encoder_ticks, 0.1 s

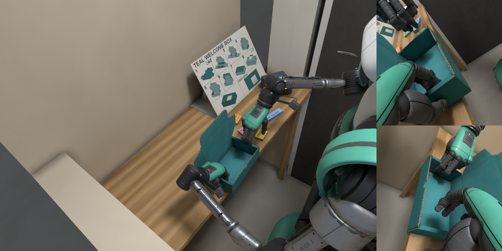R joints 18 41 -33 122 59 -75 -23, 365 -89 110, -2 -4 -100, 35 94 -5, 62, tips 15 8 124, 24 85 125, 6 85 125, -10 40 66, -21 39 60. L joints 20 26 -21 90 72 -88 -74, 409 125 36, -5 -10 -99, 10 99 -11, 4, tips 16 -46 123, 23 -65 124, 7 -65 124, -10 -43 56, -22 -41 51. Torso joints 330. Base. Camera 108 590 910, 47 -54 -70, -82 -55 -13
2257,2514,1675,3431,2714,1195,1785,62,15,8,124,24,85,125,6,85,125,-10,40,66,-21,39,60,2270,2340,1811,3069,2865,1049,1201,4,16,-46,123,23,-65,124,7,-65,124,-10,-43,56,-22,-41,51,330,0,0,2048

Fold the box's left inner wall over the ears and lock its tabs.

2217,2530,1703,3466,2651,1212,1896,62,15,8,124,23,86,125,6,85,125,-10,40,66,-21,39,60,2311,2320,1802,3014,2859,1053,1195,0,18,-69,111,22,-54,121,6,-55,120,-10,-43,56,-21,-40,52,330,0,0,2048
